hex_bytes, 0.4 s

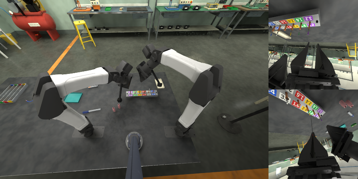R 54 471 446, -52 83 18, -57 -18 -80, 1. L -58 514 426, 22 78 59, -93 -1 36, 26. Head 0 52. Camera 638, 0 79 62, 100 0 0

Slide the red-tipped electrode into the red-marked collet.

96D77A83A91A88F615FFF86D83681F7898A773BA91800800
